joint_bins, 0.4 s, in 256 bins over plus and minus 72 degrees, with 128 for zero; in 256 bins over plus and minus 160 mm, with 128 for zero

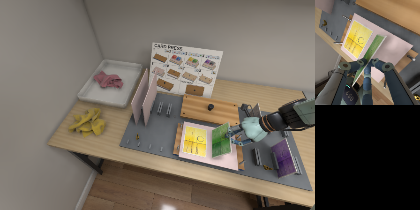R joints 18 24 119 41 48 40, 394 -14 147, 1 47 -88, -1 -88 -47, 0, tips 0 -10 147, 6 3 146, -7 4 146. Torso joints 293. Base. Camera 44 228 738, 60 14 -79, 23 -97 0

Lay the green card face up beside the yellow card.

127 130 129 131 126 126 1 128 128 128 128 128 128 128 128 129 128 128 128 128
